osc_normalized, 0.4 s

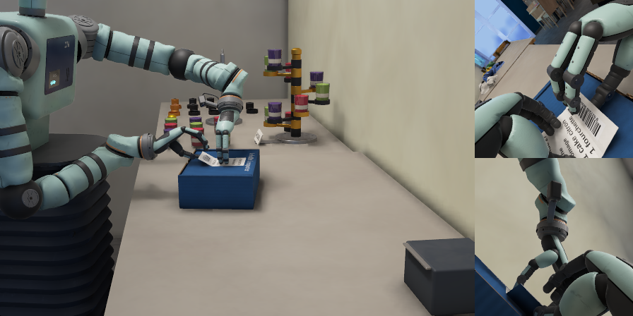R 457 -26 107, 87 2 -50, 50 0 87, 17, tips 13 23 105, 18 52 105, 3 52 105. L 510 -26 91, 0 0 -100, -1 100 0, 37, tips 13 -14 105, 18 -64 105, 4 -64 105. Base. Camera 689 -1495 464, -10 96 -25, 100 9 -2

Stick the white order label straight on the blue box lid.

[-0.002, -0.002, 0.010, 0.000, 0.000, 0.000, 0.68, -0.003, 0.010, 0.001, 0.000, 0.000, 0.000, 0.000, 0.000, 0.000, 0.000, 0.000, 0.000, 0.000, 0.000, 0.000, 0.11, -0.006, -0.006, -0.002, 0.000, 0.000, 0.000, 0.000, 0.000, 0.000, 0.000, 0.000, 0.000]
